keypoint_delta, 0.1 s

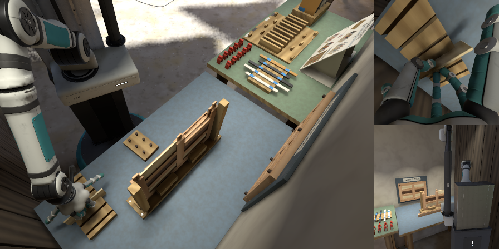R -345 861 174, 0 100 0, 74 0 -67, 17, tips 0 -16 147, 113 -37 129, 9 12 147, -11 14 147, -113 -37 129. Base. Camera 934, 4 85 53, 100 -5 0

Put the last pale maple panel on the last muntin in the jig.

R500507500507499494493499506t500505500i500500500m497496500r504496500l500500500 B500500500
